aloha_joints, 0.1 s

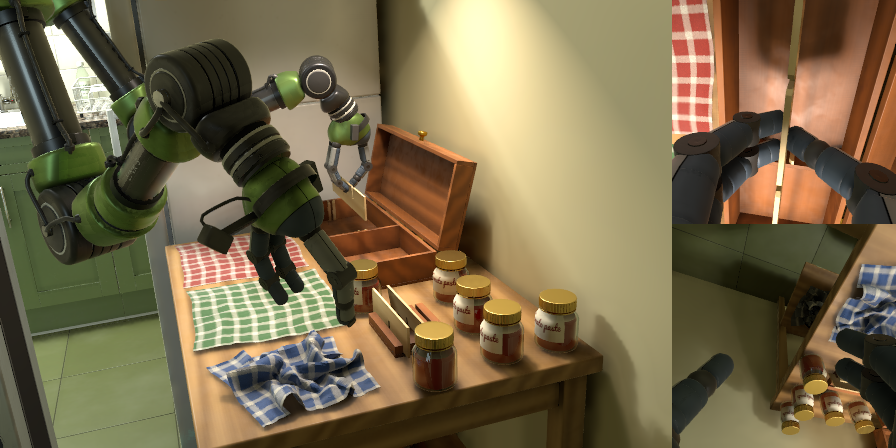R joints 59 15 114 9 -87 -167, 385 -621 234, 23 12 -97, -45 89 0, 72, tips 0 -45 145, 12 44 147, -12 44 147. L joints -14 21 89 -9 -77 -166, 620 103 135, -10 0 -99, 99 3 -10, 0, tips 0 8 144, 12 -6 146, -12 -6 146. Torso joints 676. Base. Camera 267 -1223 522, 22 92 -33, 96 -26 -7
[-0.238, 0.366, 1.561, -0.156, -1.348, -2.889, 0.00, 0.000, 0.008, 0.144, 0.012, -0.006, 0.146, -0.012, -0.006, 0.146, 1.027, 0.258, 1.991, 0.150, -1.522, -2.921, 0.57, 0.000, -0.045, 0.145, 0.012, 0.044, 0.147, -0.012, 0.044, 0.147, 0.676, 0.000, 0.000, 0.000]

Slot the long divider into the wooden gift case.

[-0.181, 0.342, 1.562, -0.127, -1.317, -2.941, 0.00, 0.000, -0.016, 0.130, 0.012, 0.015, 0.133, -0.012, 0.015, 0.134, 1.027, 0.258, 1.991, 0.149, -1.521, -2.921, 0.57, 0.000, -0.045, 0.145, 0.012, 0.045, 0.146, -0.012, 0.045, 0.146, 0.676, 0.000, 0.000, 0.000]
